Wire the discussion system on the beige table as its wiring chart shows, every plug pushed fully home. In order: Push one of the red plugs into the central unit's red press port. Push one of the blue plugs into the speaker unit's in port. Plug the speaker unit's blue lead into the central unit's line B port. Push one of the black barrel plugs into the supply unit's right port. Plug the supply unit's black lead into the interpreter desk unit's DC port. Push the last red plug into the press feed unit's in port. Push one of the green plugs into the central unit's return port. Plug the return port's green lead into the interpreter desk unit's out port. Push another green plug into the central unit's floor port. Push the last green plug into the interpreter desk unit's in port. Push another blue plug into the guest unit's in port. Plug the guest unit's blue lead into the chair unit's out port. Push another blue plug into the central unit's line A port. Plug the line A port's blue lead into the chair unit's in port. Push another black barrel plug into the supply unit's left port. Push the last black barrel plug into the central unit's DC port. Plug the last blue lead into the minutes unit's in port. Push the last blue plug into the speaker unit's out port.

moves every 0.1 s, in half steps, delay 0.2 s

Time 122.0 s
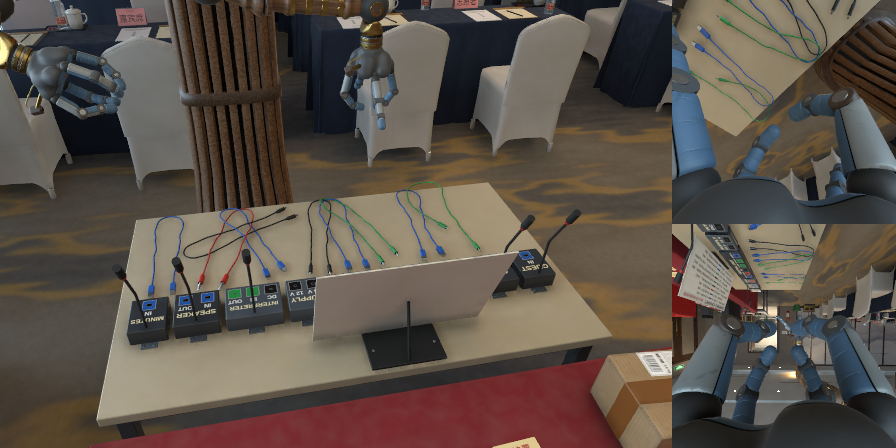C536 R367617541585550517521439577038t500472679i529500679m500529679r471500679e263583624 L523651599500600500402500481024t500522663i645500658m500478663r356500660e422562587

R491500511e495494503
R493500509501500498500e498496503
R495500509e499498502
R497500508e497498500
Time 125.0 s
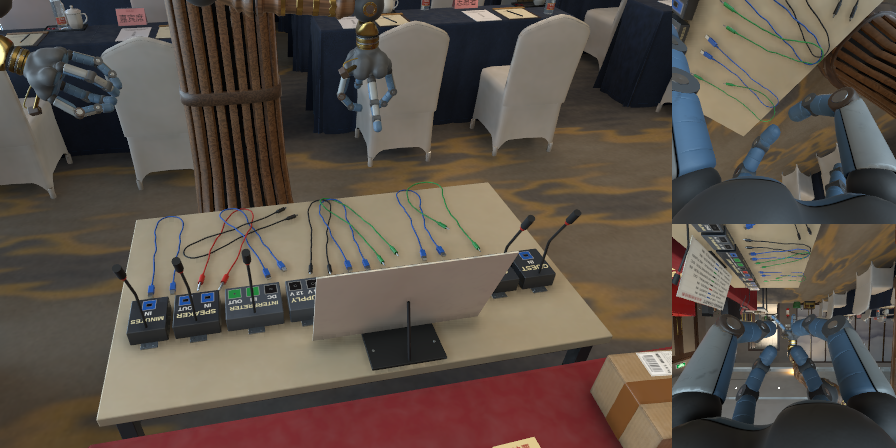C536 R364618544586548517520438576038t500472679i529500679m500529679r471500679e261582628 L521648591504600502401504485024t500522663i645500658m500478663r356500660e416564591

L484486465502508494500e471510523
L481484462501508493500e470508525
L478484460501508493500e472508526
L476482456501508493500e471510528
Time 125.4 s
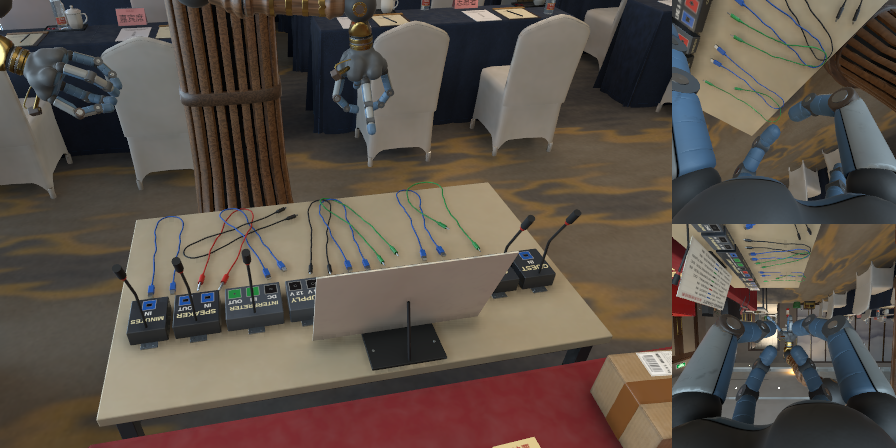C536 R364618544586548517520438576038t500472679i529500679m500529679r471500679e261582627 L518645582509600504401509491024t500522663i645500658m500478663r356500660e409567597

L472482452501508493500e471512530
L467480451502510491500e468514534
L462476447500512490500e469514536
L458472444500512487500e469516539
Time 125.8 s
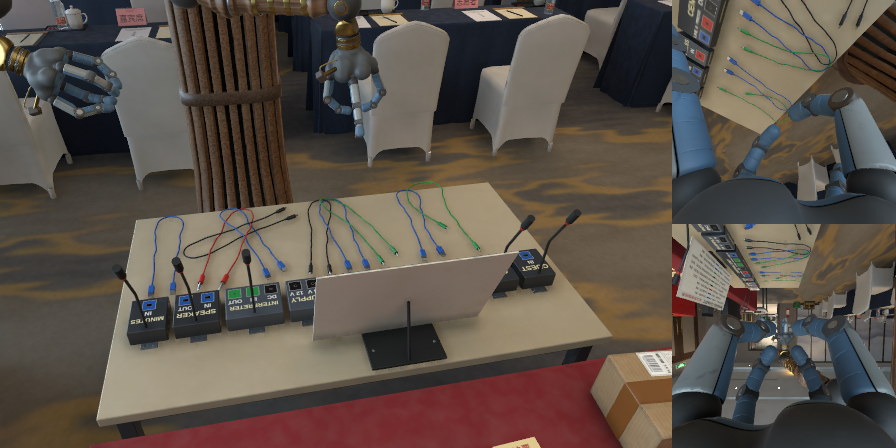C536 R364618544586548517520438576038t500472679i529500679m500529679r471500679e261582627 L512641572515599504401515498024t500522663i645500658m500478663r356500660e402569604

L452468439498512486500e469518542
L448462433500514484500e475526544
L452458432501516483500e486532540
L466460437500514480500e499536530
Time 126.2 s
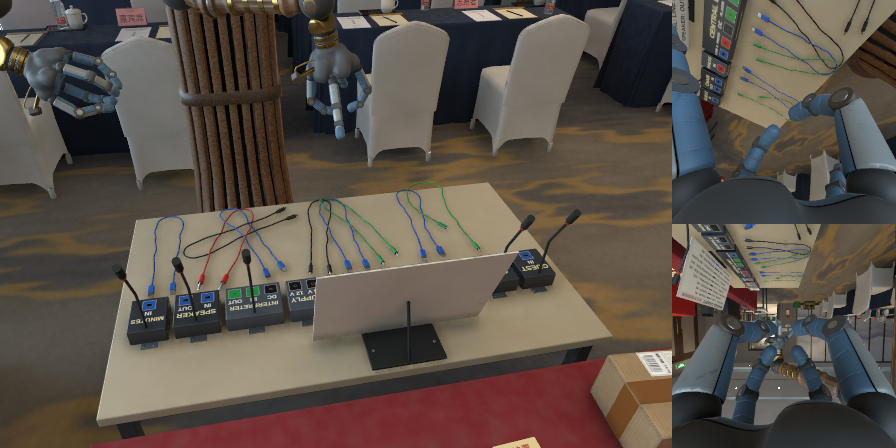C536 R364618544586548517520438576038t500472679i529500679m500529679r471500679e261582627 L501634558525597502403525507024t500522663i645500658m500478663r356500660e396574613

L482464445502512478500e512540520
L498468450503512480500e528544510
L517472460506512479500e542544498
L530478468510510480500e552546492
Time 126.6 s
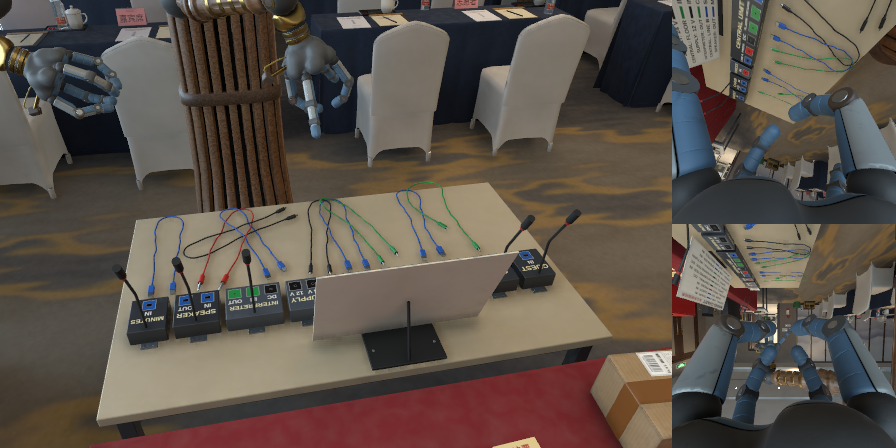C536 R364618544586548517520438576038t500472679i529500679m500529679r471500679e261582627 L495625544540591501410540517024t500522663i645500658m500478663r356500660e398582618

L539484477512508479500e559548490
L545490485513506480500e563548491
L547496492516506480500e566546494
L545504498519506479500e568546498
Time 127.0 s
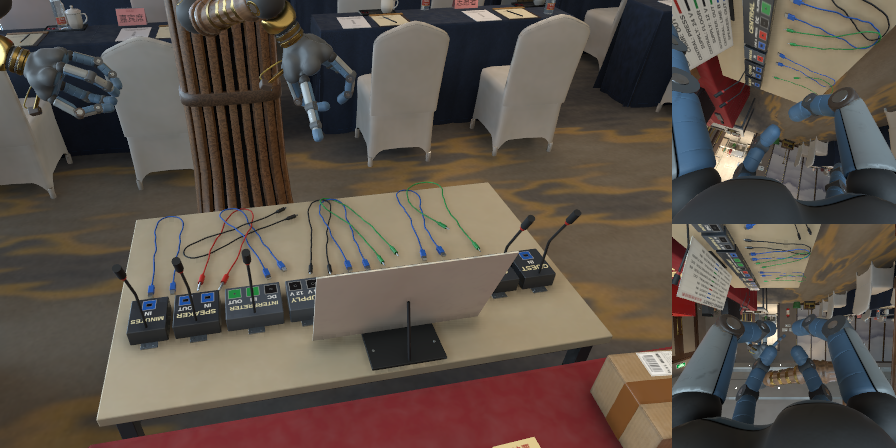C536 R365618544586549517520438576038t500472679i529500679m500529679r471500679e261582627 L502621536555583506419552527024t500522663i645500658m500478663r356500660e411593616

L545510505520506478500e569548503
L544516512523504477500e571546507
L540522517526504477500e570544512
L540530524526504477500e570544517
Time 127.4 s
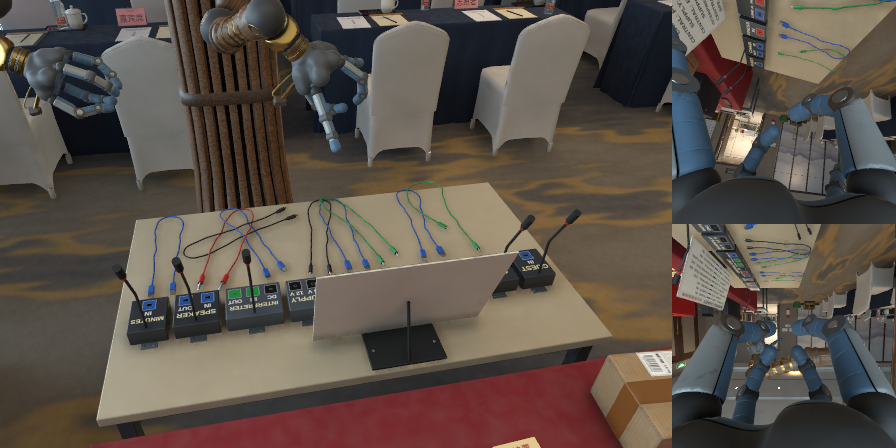C536 R364618544586549517520438576038t500472679i529500679m500529679r471500679e261582628 L512622536568571516429559539024t500522663i645500658m500478663r356500660e426603617

L538538533529502477500e568542523
L536544538530502478500e566540526
L532550546530502478500e564538532
L530556552533502478500e561536536
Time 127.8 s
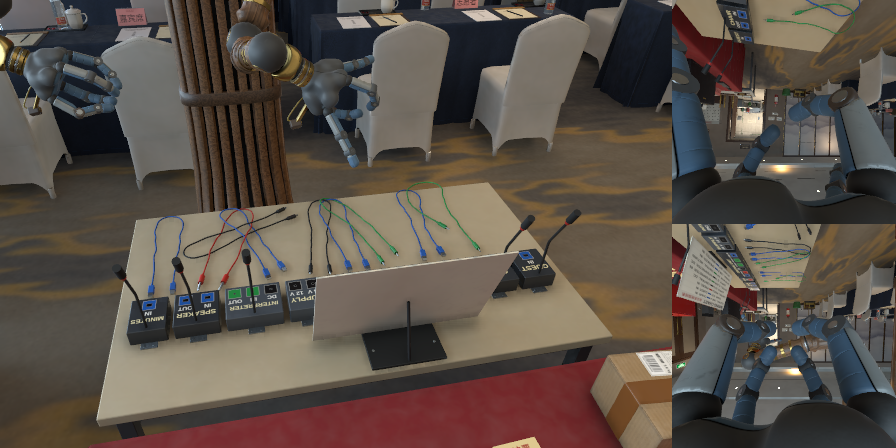C536 R364618544586549517520438576038t500472679i529500679m500529679r471500679e261582628 L520628542580553528441560554024t500522663i645500658m500478663r356500660e441613623

L526560554535504482500e557534537
L520562552533506488500e550530540
L511560541529510495500e543522536
L500556520525516507500e535516530
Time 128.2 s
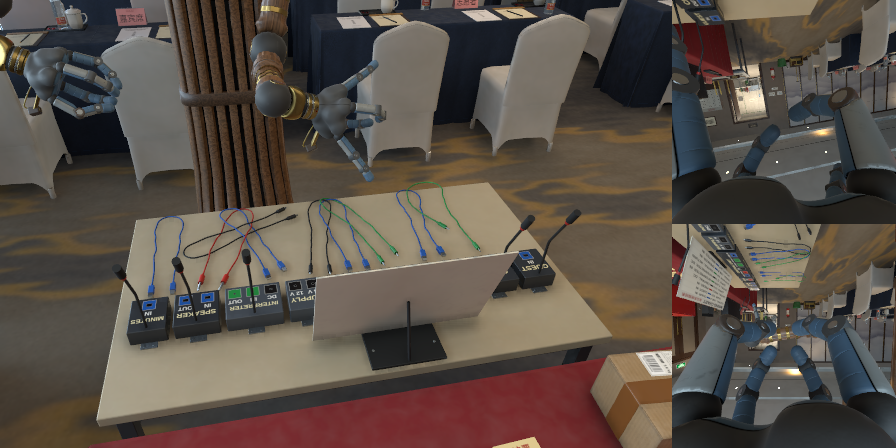C536 R364618544586549517520438576038t500472679i529500679m500529679r471500679e261582628 L526640553588531537452553570024t500522663i645500658m500478663r356500660e454622633

L485552493521522519500e528512519
L469544465516530531500e518506509
L455534441512536540500e513500503
L440520424508542542500e509498495
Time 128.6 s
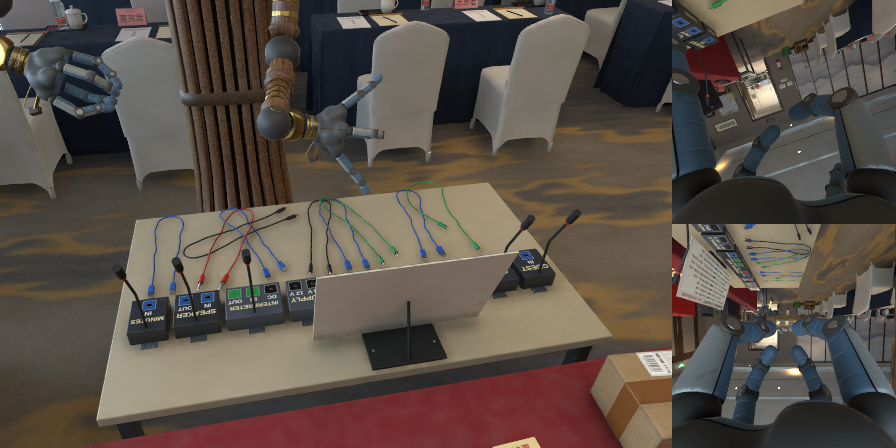C536 R364618544586549517520438576038t500472679i529500679m500529679r471500679e261582628 L526651555591529531459537583024t500522663i645500658m500478663r356500660e460625638

L428510417503546541500e509498492
L416500413502550540500e507496491
L404492414500552538500e507496488
L394486419500554536500e507496488
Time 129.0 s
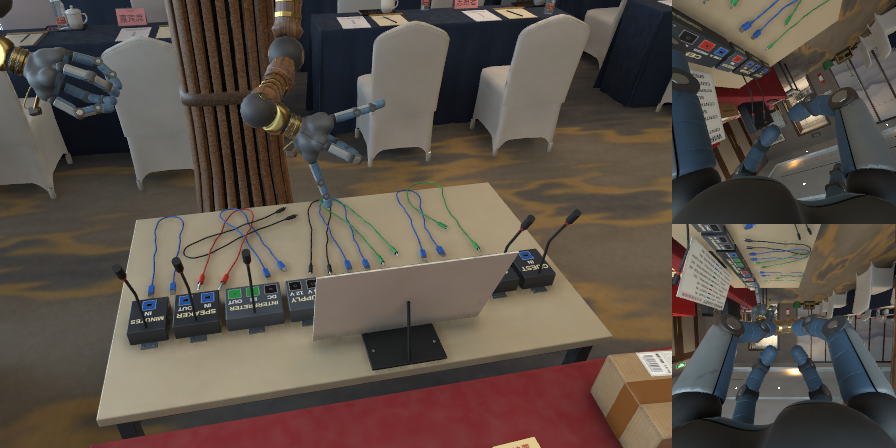C536 R364618544586548517520438576038t500472679i529500679m500529679r471500679e261582627 L512658539584553507479521596024t500522663i645500658m500478663r357500660e462625638

L384480424500556533500e507496488
L375472432499558530500e507494488
L366466440499560527500e507492485
L358462447499562524500e506490479
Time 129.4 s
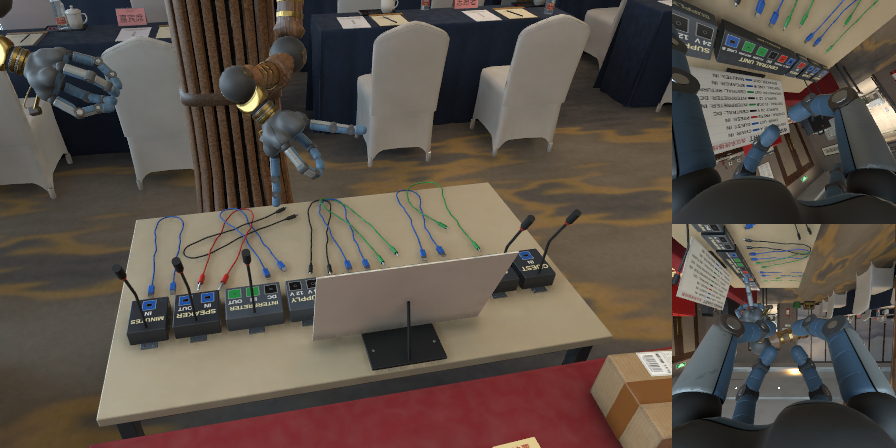C536 R364618544586548517520438576038t500472679i529500679m500529679r471500679e261582627 L484656517561575475519517597024t500522663i645500658m500478663r357500660e464624635

L352456455500562523500e507488472
L349452462502562520500e506484464
L349452472504564514500e505478455
L351450482505564509500e502470448
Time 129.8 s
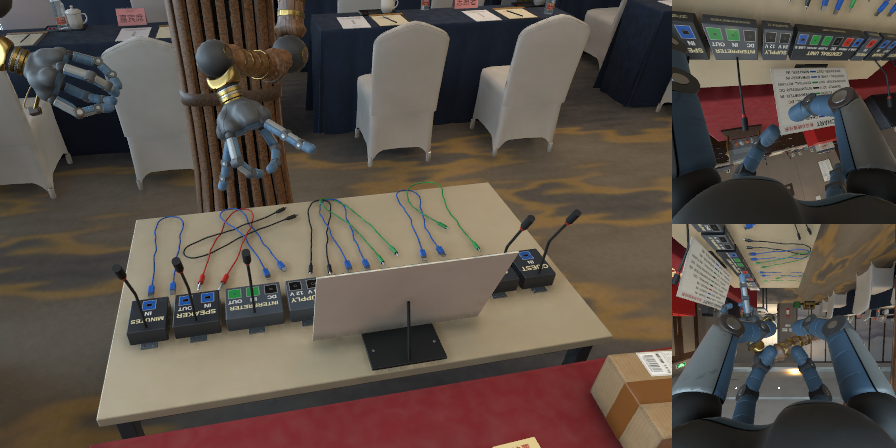C536 R364618544586548517520438576038t500472679i529500679m500529679r471500679e261582628 L455650507535582456553522582024t500522663i645500658m500478663r357500660e465622632

L361452489508560506500e502464443
L378458496509556502500e501462437
L398462501508550499500e501460440
L414466506510546497500e502458443
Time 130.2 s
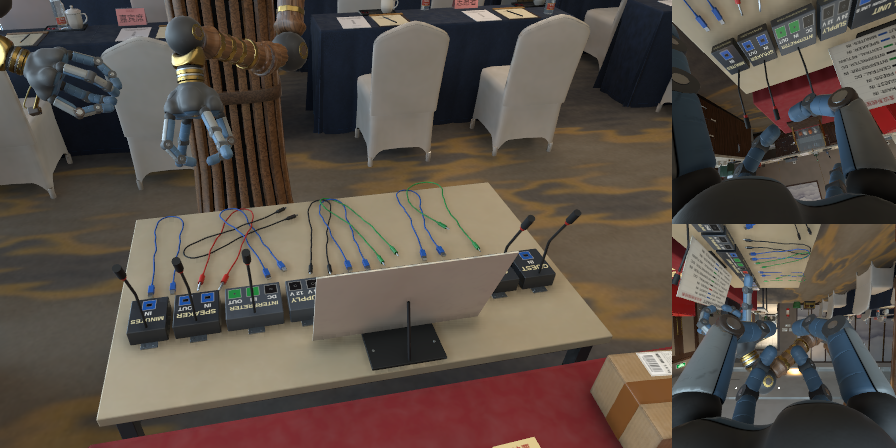C536 R364618544586548517520438576038t500472679i529500679m500529679r471500679e261582627 L417640502506587451586521547024t500522663i645500658m500478663r357500660e466614618

L428470507508542496500e503456444
L443474508509538495500e505458445
L454474510509534495500e507456449
L467478510509532495500e510456452
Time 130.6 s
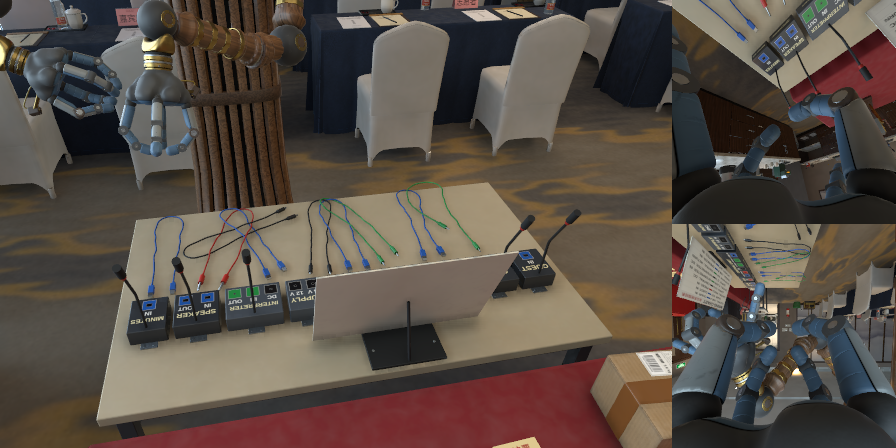C536 R364618544586548517520438576038t500472679i529500679m500529679r471500679e261582628 L400635503495590456597515520024t500522663i645500658m500478663r357500660e466608610

L478482508509528495500e516454454
L491488508511524496500e522456456
L507492508511520496500e528456461
L518496509511516496500e533458465
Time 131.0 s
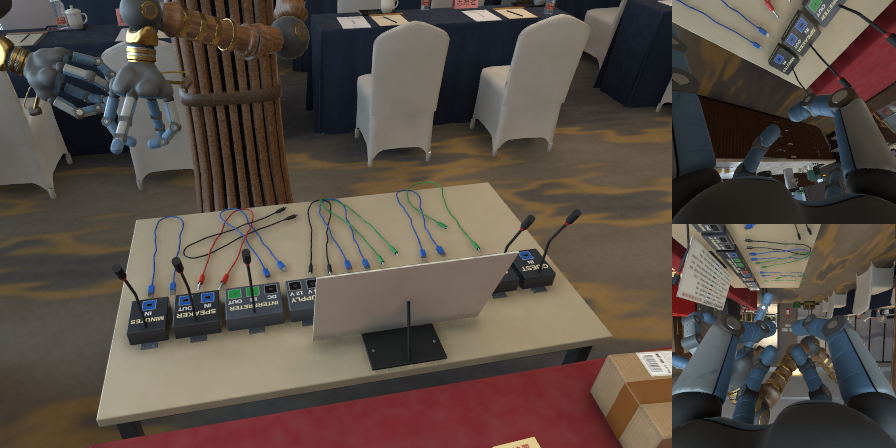C536 R364618544586548517520438576038t500472679i529500679m500529679r471500679e261582628 L392632506491593465600508495024t500522663i645500658m500478663r357500660e471597598

L529500508512512497500e536458470
L538504507512508497500e538462474
L543506506512506497500e539464477
L547510509512504497500e538468481
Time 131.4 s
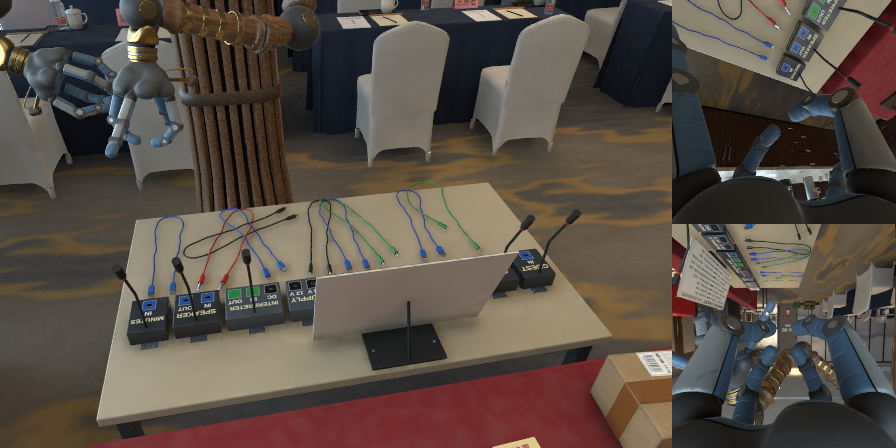C536 R364618544586548517520438576038t500472679i529500679m500529679r471500679e261582628 L395632507491596473599505485024t500522663i645500658m500478663r357500660e477591593

L547512509511502496500e535470484
L545512510511502496500e534470486
L547512512511500496500e531474489
L547512512510498497500e530476491
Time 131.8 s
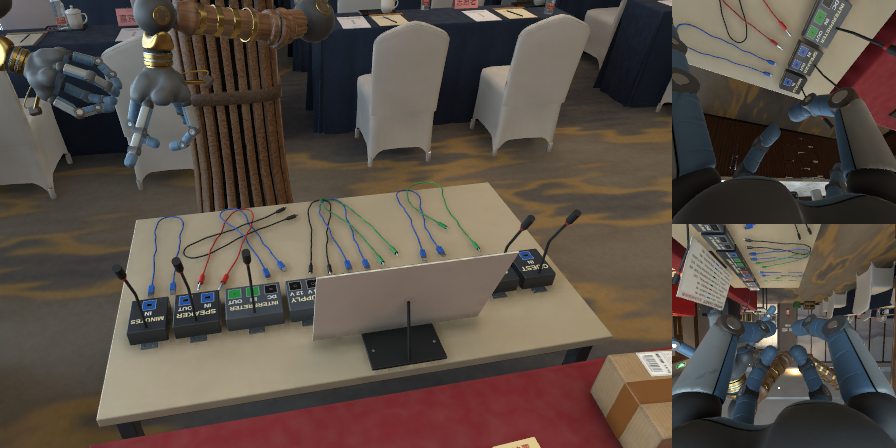C536 R364618544586548517520438576038t500472679i529500679m500529679r471500679e261582628 L406636509494598483598503482024t500522663i645500658m500478663r357500660e489584590

L546512513510500497500e526478493
L544510512510500497500e523478493
L541510512510498497500e521480493
L537510511510498497500e518482494
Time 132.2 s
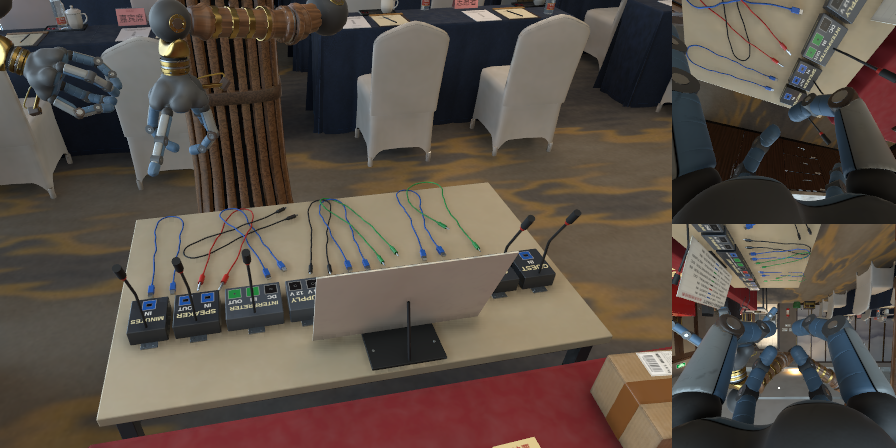C536 R364618544586548517520438576038t500472679i529500679m500529679r471500679e261582628 L416639511497599490598502482024t500522663i645500658m500478663r357500660e496580589

L535508510507498498500e517484495
L533508510507498498500e515484497
L530506511507498498500e511486496
L525504510e509488495
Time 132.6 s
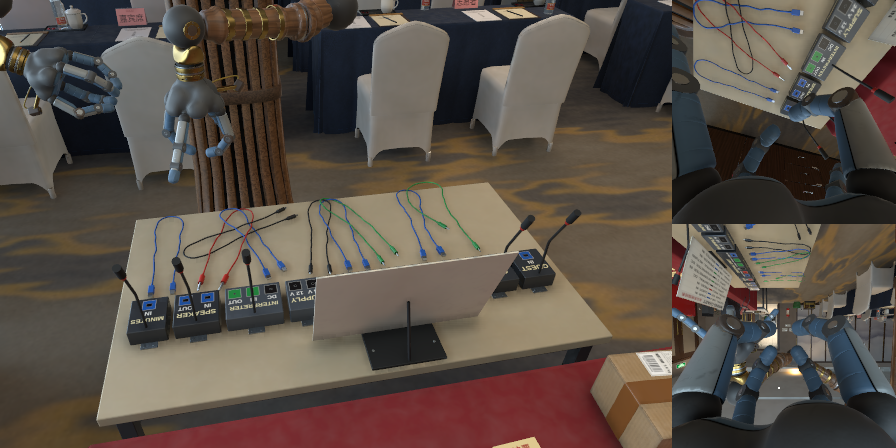C536 R364618544586548517520438576038t500472679i529500679m500529679r471500679e261582628 L423641513498600495599501483024t500522663i645500658m500478663r357500660e500578589

L519504508504500498500e505490497
L517502508e501492496
L512502507503498500500e500494497
L509500505
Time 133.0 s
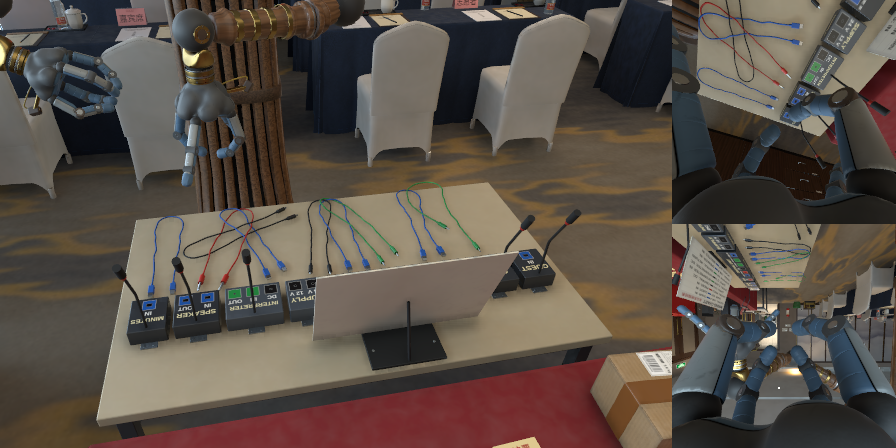C536 R364618544586548517520438576038t500472679i529500679m500529679r471500679e261582628 L428643515500600499599500484024t500522663i645500658m500478663r357500660e504575589

hold
hold
hold
hold
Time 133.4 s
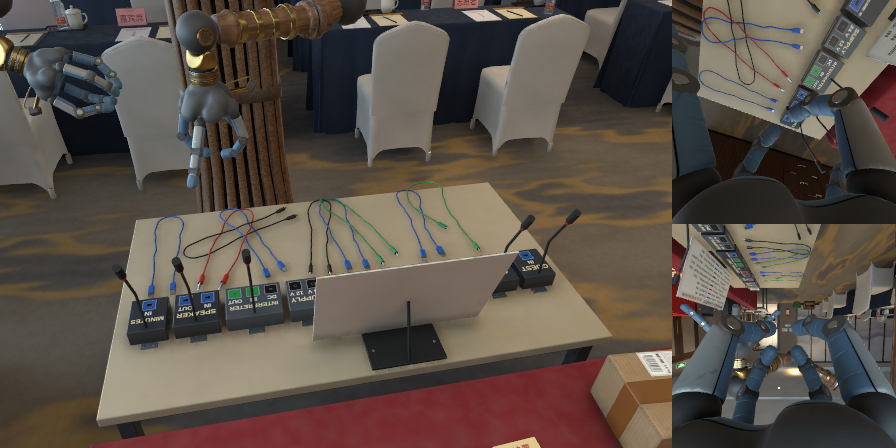C536 R364618544586548517520438576038t500472679i529500679m500529679r471500679e261582628 L430643515500600500599500485024t500522663i645500658m500478663r357500660e505575589

L503498502
L506498502
hold
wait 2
L502500504
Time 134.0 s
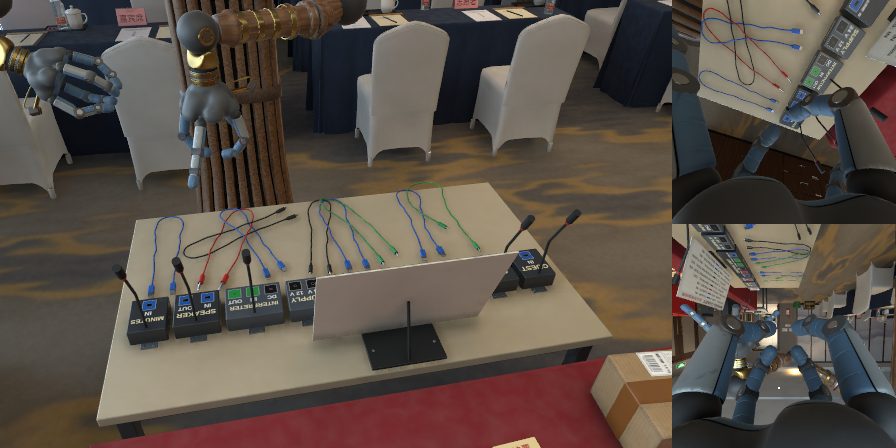C536 R364618544586548517520438576038t500472679i529500679m500529679r471500679e261582628 L430643515500600500599500485024t500522663i645500658m500478663r357500660e505575589

R502504504e501506493 L502506504e495504496
R502514504e501516493 L502514504e494512495
R503522502e502526494 L502522504e494522495
R502530501e502534494 L502530501e494530495
R500538503e502540494 L502538501e492538497
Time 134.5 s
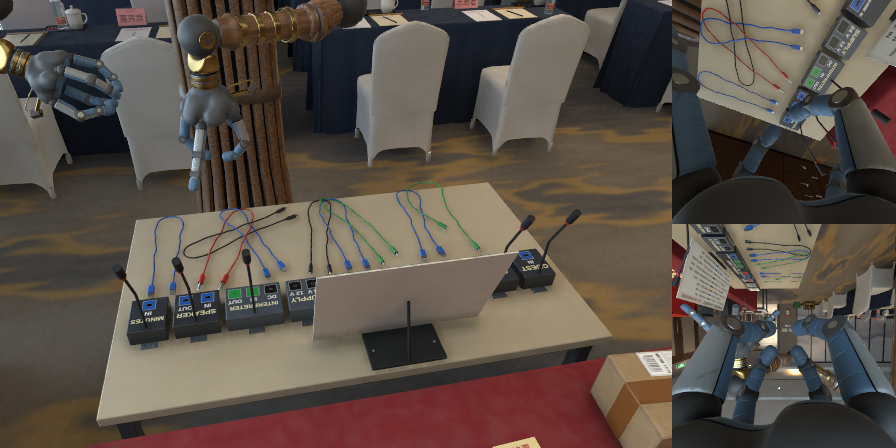C536 R364622544586549517520438576038t500472679i529500679m500529679r471500679e261585628 L430647516500600500599500485024t500522663i645500658m500478663r357500660e505578589

R502546504e504544495 L502546504e493542499
R502546504e507544495 L502546504e493542499
R503540502e505542494 L502540504e494538498
R502536501e502538494 L500536503e494536495
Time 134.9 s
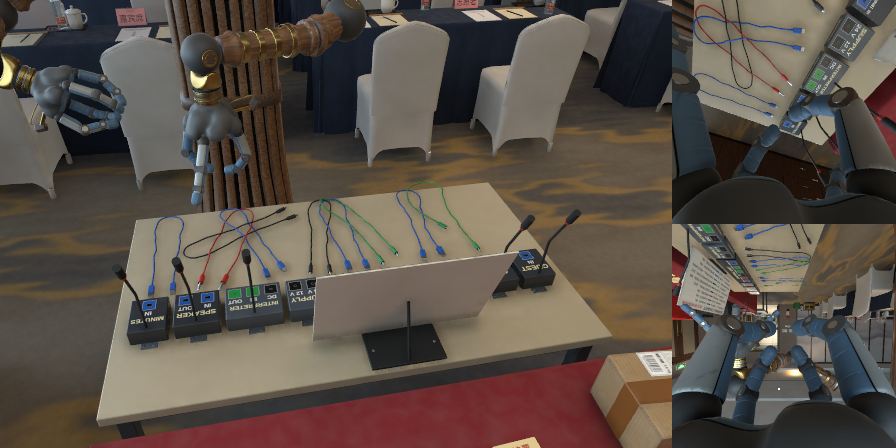C536 R364632544586548517520438576038t500472679i529500679m500529679r471500679e261594628 L431657515500600500599500485024t500522663i645500658m500478663r357500660e505587589

R500536503e501538493 L500538503e494538495
R502538504e502540494 L502540504e494540498
R503538502e502540494 L503536502e494538498
R503534502e501538493 L503534502e495536496
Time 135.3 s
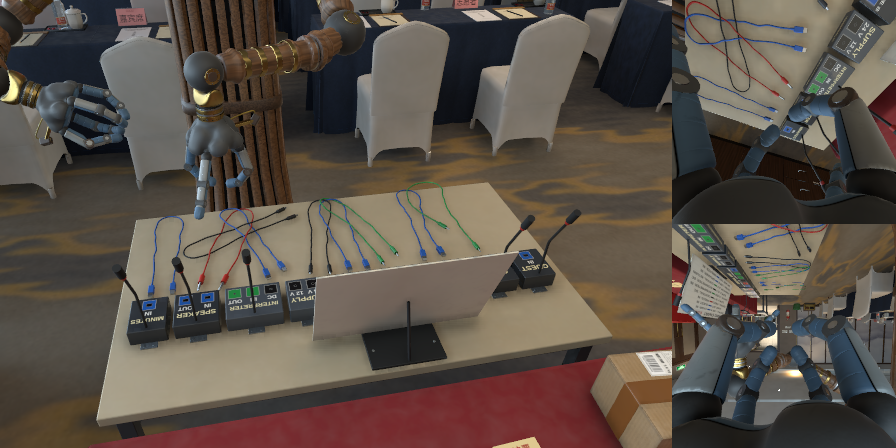C536 R364641544586548517520438576038t500472679i529500679m500529679r471500679e261603628 L430666516500600500599500485024t500522663i645500658m500478663r357500660e505596589

R500536503e501540493 L502538504e494538495
R500540503e502542494 L500540503e492540497
R502540504e502542494 L502538501e492538497
R503536502e502540494 L502536501e495538496
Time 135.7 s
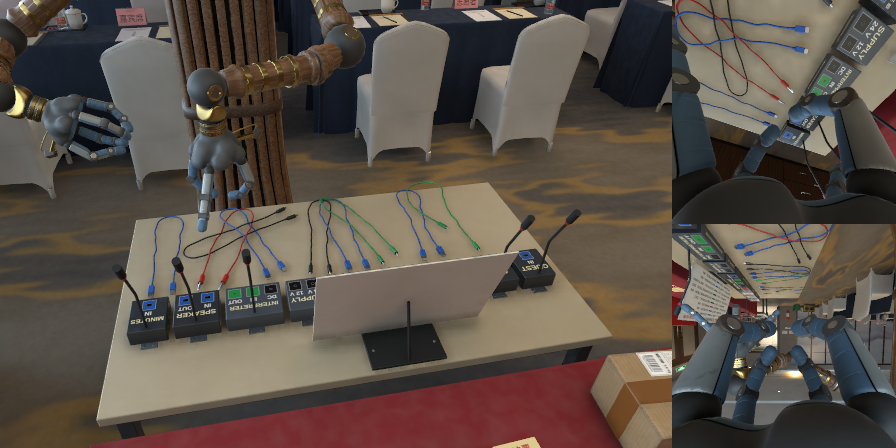C536 R364649544586548517520438576038t500472679i529500679m500529679r471500679e261612628 L430675516500600500599500485024t500522663i645500658m500478663r357500660e505605589

R502538501e502540494 L502538504e495540496
R500540503e502540494 L502540504e494540498
R502536504e502540494 L502538504e494538498
R503536502e502540494 L500536503e495536496
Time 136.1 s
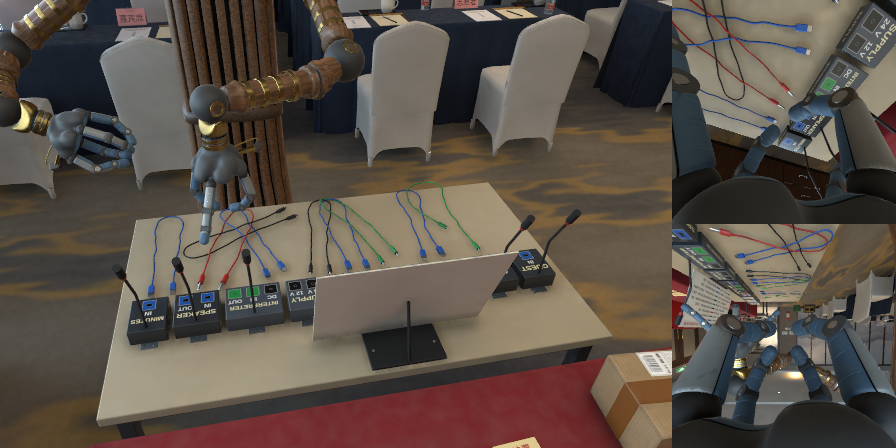C536 R364659544586548517520438576038t500472679i529500679m500529679r471500679e261621628 L431684516500600500599500485024t500522663i645500658m500478663r357500660e505614589

R503538502e502540494 L502538501e494538495
R500538503e502540494 L502538501e494538498
R500534503e502538494 L502534504e495538496
R500538503e502540494 L502536504e495538496
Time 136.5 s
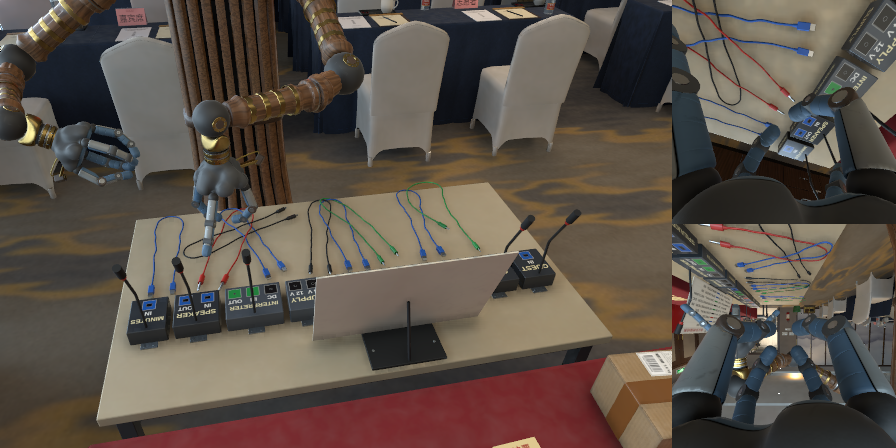C536 R365666544586548517520438576038t500472679i529500679m500529679r471500679e261628628 L430692515500600500599500485024t500522663i645500658m500478663r357500660e505620589

R503540502e502540494 L502540501e494540498
R503536502e502540494 L502538501e494538498
R502534501e502538494 L500536503e495536496
R500532503e499536494 L502530504e495534496
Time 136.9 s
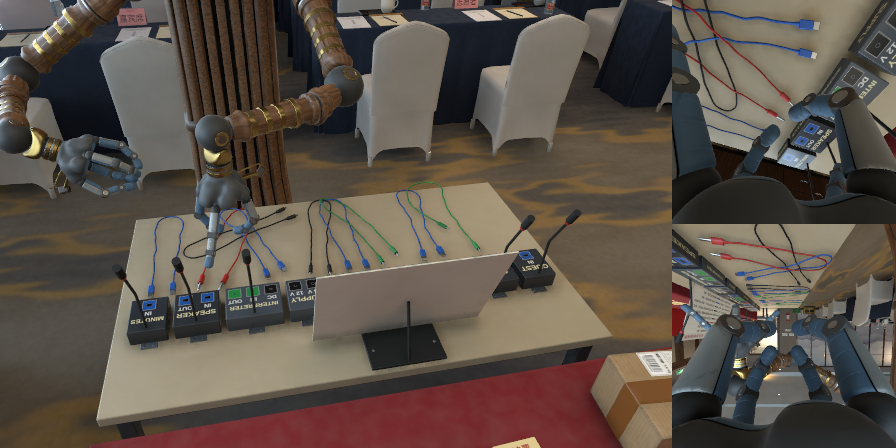C536 R365676544586548517520438576038t500472679i529500679m500529679r471500679e262639628 L430701515500600500599500485024t500522663i645500658m500478663r357500660e505631589

R502524504e498532493 L503524502e497532495
R502514504e498522493 L502514501e497520495
hold
hold
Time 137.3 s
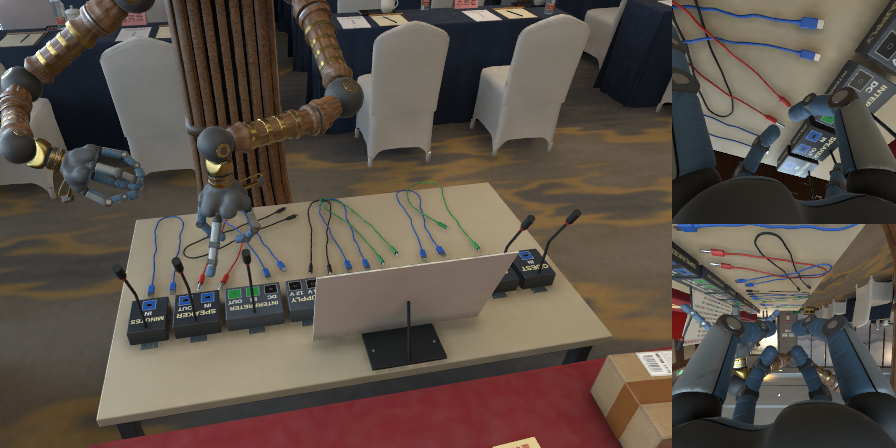C536 R364682544586548517520438576038t500472679i529500679m500529679r471500679e261644628 L431707516500600500599500485024t500522663i645500658m500478663r357500660e505637589

L502500504
hold
R502500501
L501502506500502500500t500498500i501500499m500502500r498500498
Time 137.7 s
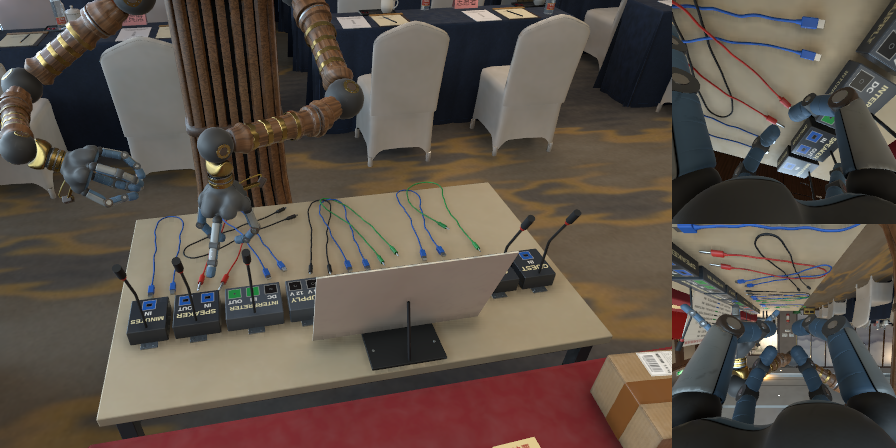C536 R364682544586548517520438576038t500472679i529500679m500529679r471500679e261645628 L430707516500600500599500485024t500522663i645500658m500478663r357500660e505638589

L492512532500506500500t500498499i500500499m500502499
L483526560500512500500t500495496i498500502m500508495r501500500
L483542563500512500500t500499500i502500498m500501500r497500497
L488554547500506500500t500497499i502500498m500505498r498500498
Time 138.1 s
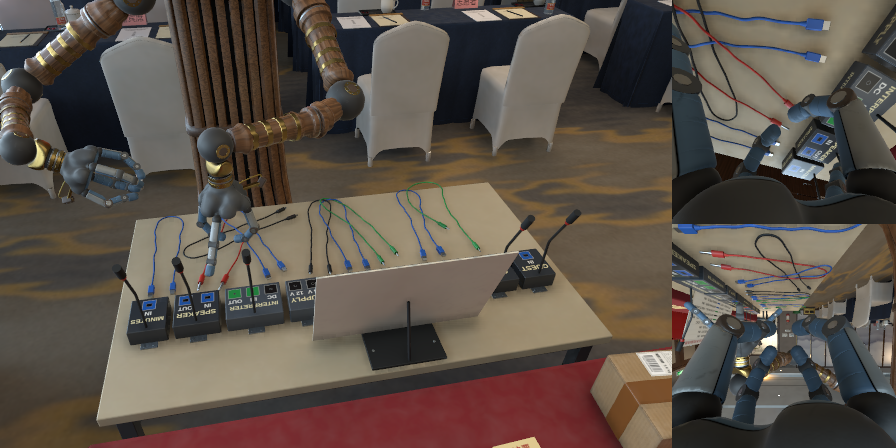C536 R364682544586548517520438576038t500472679i529500679m500529679r471500679e261645627 L428710522500600500598500480018t500519662i642500661m500481661r359500662e507642592

L495570526t500501502i504500496m500498503r494500494
L500582510t500499500i503500497m500501500r495500496
L502582501t500501501i505500496m500498502r497500497e483522509
L502570501i503500497m500498501r497500497
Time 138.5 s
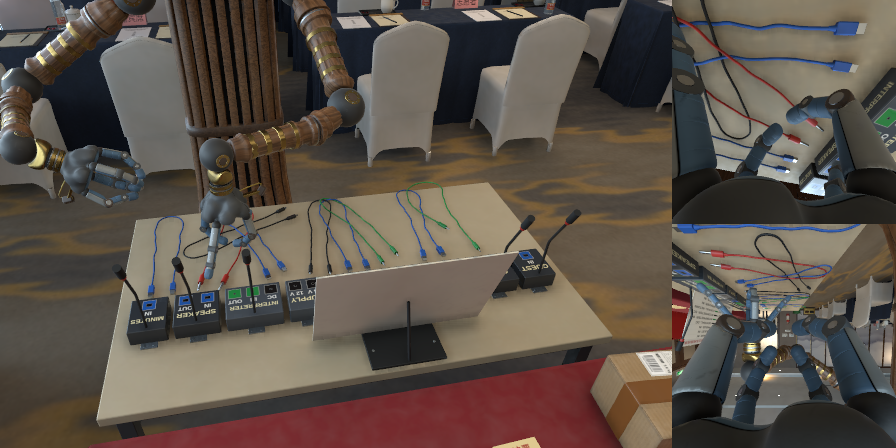C536 R364682544586549517520438576038t500472679i529500679m500529679r471500679e261645627 L427723528500600500597500477015t500518662i642500661m500483661r360500663e507648596

L502556504i504500496r495500496
L502542504i502500498r495500496
L502522501
Lt500500502m500500502r496500497
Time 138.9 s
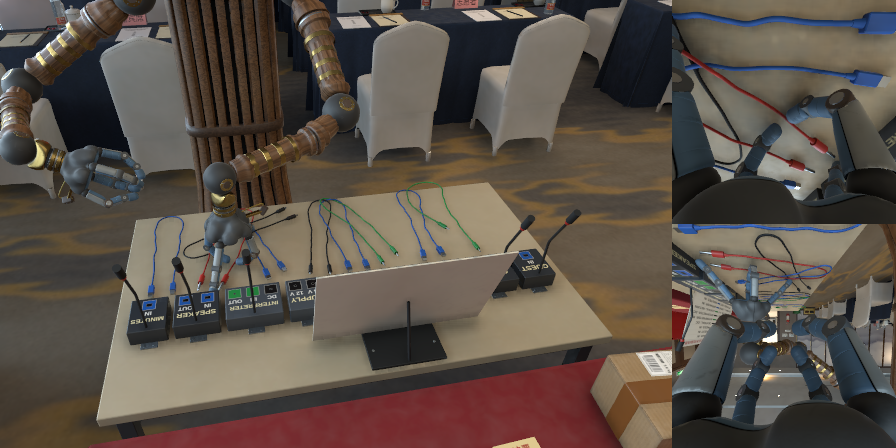C536 R364682544586549517520438576038t500472679i529500679m500529679r471500679e261645627 L427738528500600501597500477017t500518662i645500658m500482662r359500662e503653598

Lt500498502m500503502
L502512504
Lt500498502m499502502
L502512504t500498502m499502502
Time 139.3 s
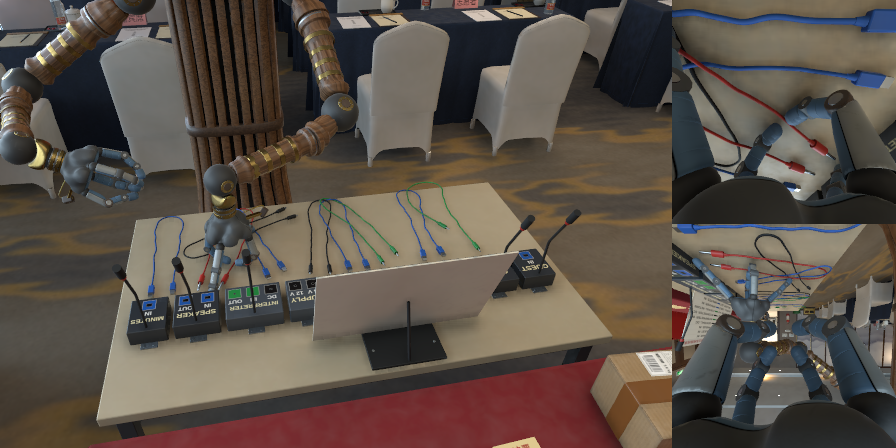C536 R364682544586548517520438576038t500472679i529500679m500529679r471500679e261645627 L427738528500600500597500477011t500515661i647500657m501485661r355500659e503653598

Lt500498502m499502502
Lt500498503m500502503
Lt500498503m500502503
Lt500498503m500502503
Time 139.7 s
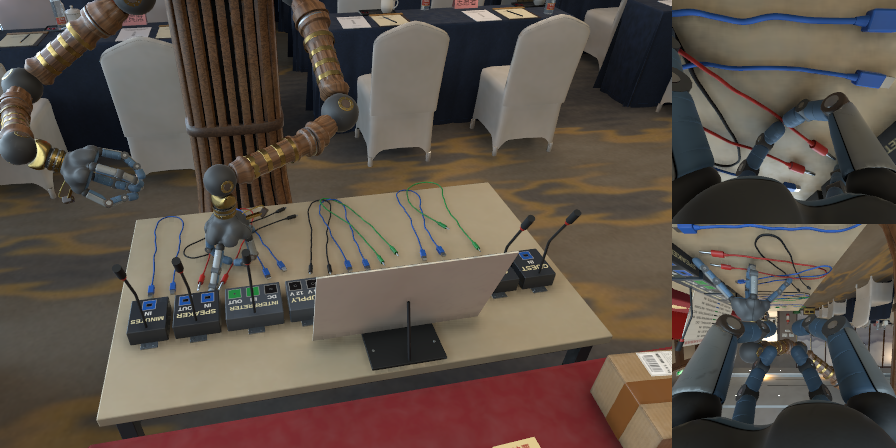C536 R364682544586548517520438576038t500472679i529500679m500529679r471500679e261645627 L427738528500600500597500477003t500511660i647500657m500489660r355500659e503653598

Lt500497502m500502502
Lt500497502m500503502
Lt500497498i497500503m500505497r500500499
Lt500493494i493500506m500513491r503500503
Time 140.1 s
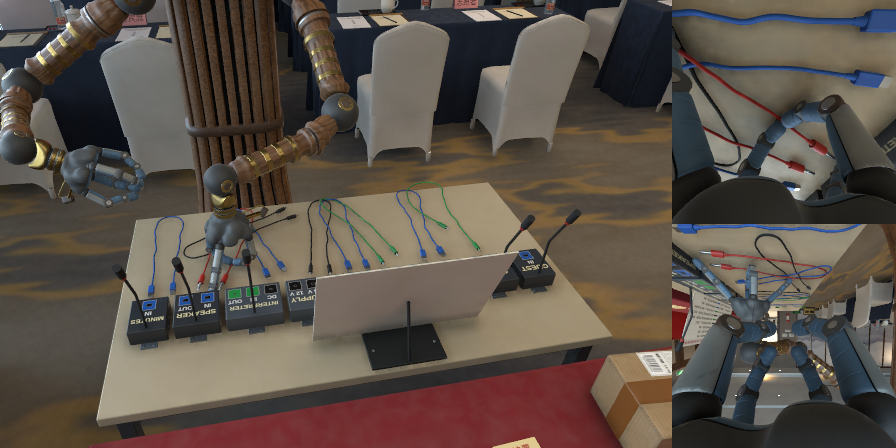C536 R364682544586548517520438576038t500472679i529500679m500529679r471500679e261645627 L427738528500600500597500477000t500509662i647500657m500490662r355500659e503653598

Lt500488490i493500506m500519484r507500506
L501512506i493500506r508500506
L501498508i492500506m500518486r510500507
L500482516r509500507
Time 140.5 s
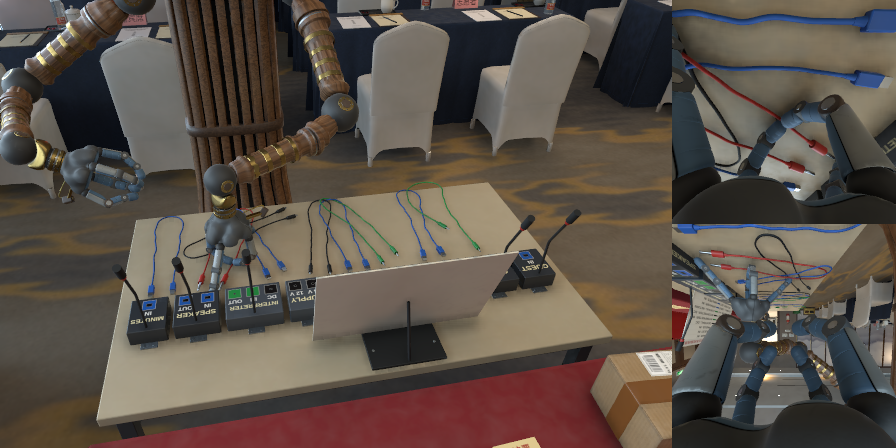C536 R364682544586548517520438576038t500472679i529500679m500529679r471500679e261645627 L427738528500600500597500477000t500509661i645500658m500491661r359500662e503653598

L499472527i492500506r508500506
L496470540i492500506r508500505
L497476556i492500505r505500503e520504516
L495484565i492500505r505500503e522508520
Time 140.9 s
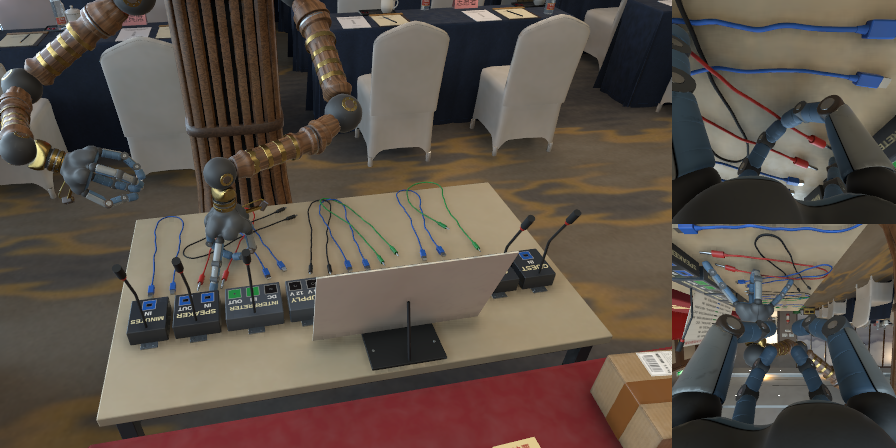C536 R364682544586548517520438576038t500472679i529500679m500529679r471500679e261645627 L426733533500600500597500478000t500508662i636500665m500491662r370500670e506654600

L496494566i492500505r506500503
L495504565i492500505
L495514555i492500505r505500502
L497520543i493500504r504500502
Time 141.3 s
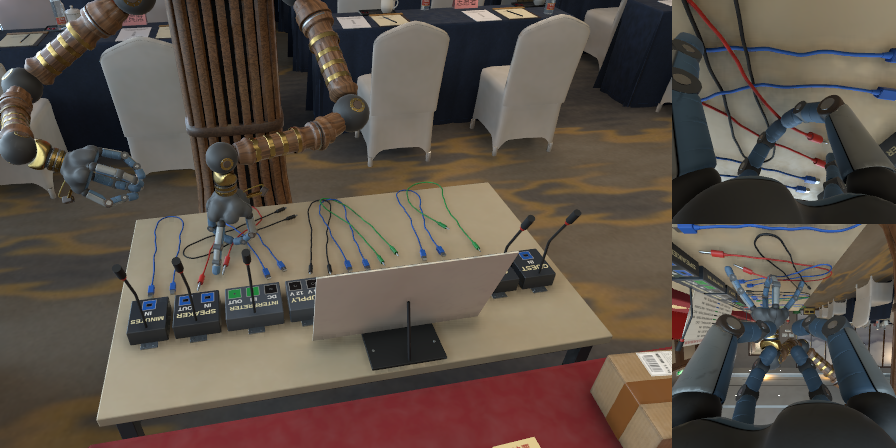C536 R364682544586548517520438576038t500472679i529500679m500529679r471500679e261645628 L425732546500600499597500478000t500508662i627500671m500491662r376500674e511656605

L498516529t500492493i501500499m500513489r497500498
Lt500500498i515500491m500503496r485500491
Lt500507500i514500492m500494500r479500486
Lt500508501i516500489m500493501r481500487
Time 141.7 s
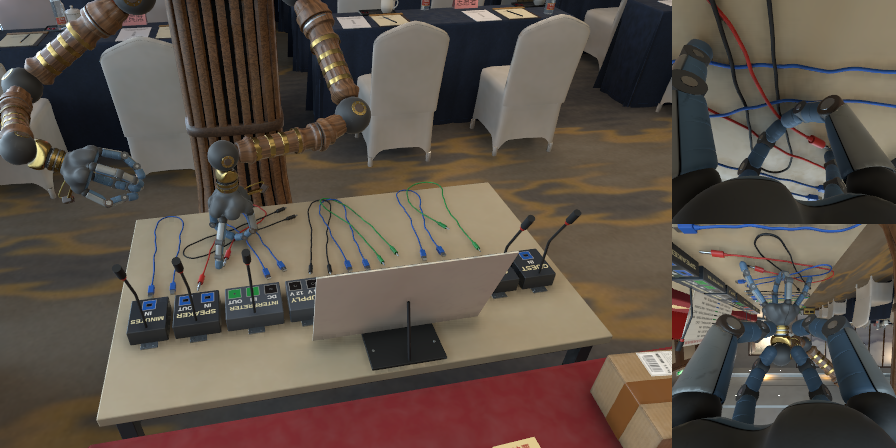C536 R364682544586548517520438576038t500472679i529500679m500529679r471500679e261645627 L424735553500600500597500478000t500509662i626500672m500491662r374500672e512660610

Lt500507502i513500490m500492502r488500490
Lt500502501m500496502
Lm500499500
L501498498t500502500m500498500r497500497
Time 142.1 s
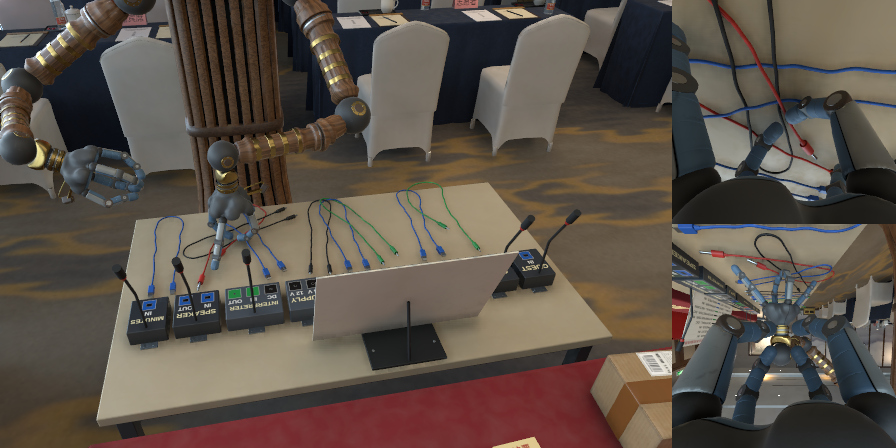C536 R364682544586548517520438576038t500472679i529500679m500529679r471500679e261645627 L424735553500600500597500478013t500517663i643500660m500484663r356500660e512660610

L498484483t500505500m500495500r497500497
L496466463500496500500r497500497
L492460448500494500500
L489466443500492500500r497500497
